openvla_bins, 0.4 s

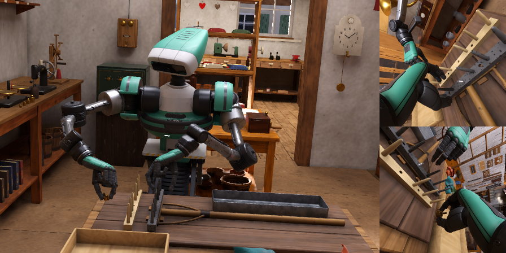R -274 226 1596, 11 96 -26, 99 -14 -9, 5, tips 14 33 124, 16 62 125, 6 44 66, -10 41 59, -22 41 54. L -96 208 1683, -9 98 -20, 100 9 1, 46, tips 15 -16 124, 24 -77 125, 6 -77 125, -10 -40 66, -22 -39 60. Base. Camera 689, 5 -98 -21

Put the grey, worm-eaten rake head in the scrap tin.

128 105 127 122 168 105 0 128 128 128 128 128 128 128 128 128 128 128 128 128 128 128 128 128 128 128 128 128 122 128 128 128 128 128 128 128 128 128 128 128 128 128 128 128 128 128 128
